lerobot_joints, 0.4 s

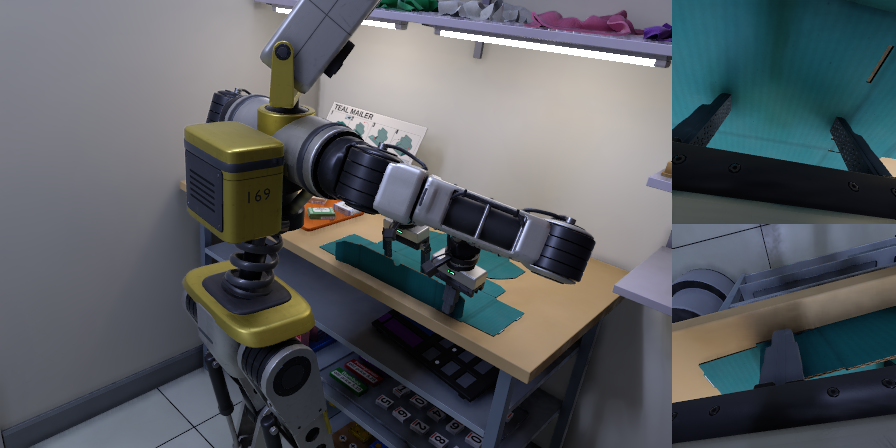R joints 70 56 -99 119 -115 65 -118, 361 -183 29, 9 13 -99, -12 99 12, 0. L joints 72 18 -99 91 -119 75 -96, 446 32 16, 18 2 -98, -9 100 0, 109. Torso joints 452. Base. Camera -516 -812 660, 59 70 -40, 78 -62 8
{"right_j1.pos": 70.1, "right_j2.pos": 55.7, "right_j3.pos": -98.7, "right_j4.pos": 119.2, "right_j5.pos": -114.7, "right_j6.pos": 65.4, "right_j7.pos": -118.5, "right_grip.pos": 0, "left_j1.pos": 72.0, "left_j2.pos": 17.9, "left_j3.pos": -98.6, "left_j4.pos": 90.7, "left_j5.pos": -118.7, "left_j6.pos": 75.2, "left_j7.pos": -95.8, "left_grip.pos": 99, "t1.pos": 452.2, "forward.pos": 0.0, "left.pos": 0.0, "turn_left.pos": 0.0}

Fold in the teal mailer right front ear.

{"right_j1.pos": 70.5, "right_j2.pos": 54.5, "right_j3.pos": -98.1, "right_j4.pos": 113.9, "right_j5.pos": -110.0, "right_j6.pos": 65.0, "right_j7.pos": -123.6, "right_grip.pos": 0, "left_j1.pos": 70.8, "left_j2.pos": 17.7, "left_j3.pos": -99.6, "left_j4.pos": 89.5, "left_j5.pos": -119.0, "left_j6.pos": 74.1, "left_j7.pos": -96.8, "left_grip.pos": 100, "t1.pos": 451.3, "forward.pos": 0.1, "left.pos": 0.0, "turn_left.pos": 0.0}
